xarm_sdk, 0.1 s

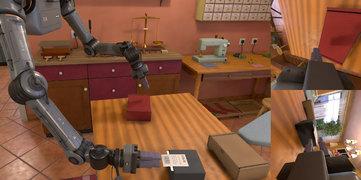R 603 -433 77, 100 7 -5, 5 0 100, 24. L 557 84 142, 44 1 -90, -90 -3 -44, 0. Base. Camera 550 -1025 624, -5 91 -42, 100 6 2
right.set_servo_cartesian([603.4, -432.6, 76.8, 92.8, 0.0, 94.1])
right.set_gripper_position(214)
left.set_servo_cartesian([557.1, 83.8, 142.0, -154.1, -0.3, -88.1])
left.set_gripper_position(0)
base.move(0.0, 0.0, 0.0)

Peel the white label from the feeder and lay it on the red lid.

right.set_servo_cartesian([621.9, -430.6, 75.8, 92.9, 0.0, 93.8])
left.set_servo_cartesian([557.5, 84.1, 142.3, -154.1, -0.3, -88.1])
base.move(0.1, 0.2, 0.0)
